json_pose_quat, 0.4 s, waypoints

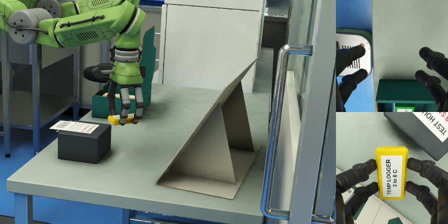R 581 -324 920, 1 0 -100, -65 76 0, 35, tips 18 -26 146, 18 26 146, -18 25 146, -18 -26 146. L 387 359 919, 0 0 -100, 100 6 0, 71, tips 18 43 146, 18 -43 147, -18 -43 147, -18 43 147. Base. Camera 954 -1628 1342, -19 94 -29, 98 21 6
{"right": {"position": [0.581, -0.324, 0.920], "rotation": [0.003, -0.346, 0.938, -0.001], "gripper": 0.035, "thumb": [0.018, -0.026, 0.146], "index": [0.018, 0.026, 0.146], "middle": [-0.018, 0.025, 0.146], "ring": [-0.018, -0.026, 0.146]}, "left": {"position": [0.387, 0.359, 0.919], "rotation": [0.001, -0.685, -0.728, 0.001], "gripper": 0.071, "thumb": [0.018, 0.043, 0.146], "index": [0.018, -0.043, 0.147], "middle": [-0.018, -0.043, 0.147], "ring": [-0.018, 0.043, 0.147]}, "base": [0.000, 0.000, 0.000]}

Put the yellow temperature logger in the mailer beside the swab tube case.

{"right": {"position": [0.507, -0.184, 0.921], "rotation": [-0.001, -0.156, 0.988, 0.001], "gripper": 0.021, "thumb": [0.018, -0.018, 0.144], "index": [0.018, 0.014, 0.143], "middle": [-0.018, 0.014, 0.143], "ring": [-0.018, -0.015, 0.143]}, "left": {"position": [0.387, 0.360, 0.919], "rotation": [0.000, -0.685, -0.728, 0.001], "thumb": [0.018, 0.044, 0.146], "index": [0.018, -0.044, 0.147], "middle": [-0.018, -0.044, 0.147]}}
